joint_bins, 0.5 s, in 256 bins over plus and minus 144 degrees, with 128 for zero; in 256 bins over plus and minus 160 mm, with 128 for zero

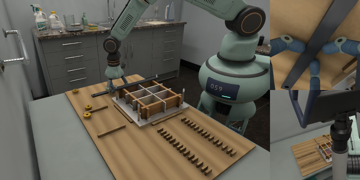R joints 46 55 83 8 37 -128, 373 -426 7, -1 0 -100, 25 97 0, 29, tips 0 -26 130, 18 11 129, -18 11 129. Torso joints 291. Base. Camera 900 217 446, -64 -61 -46, -69 73 -1

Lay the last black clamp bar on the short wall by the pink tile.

128 126 129 128 129 128 14 128 132 128 125 126 128 132 126 128 128 128 128 128
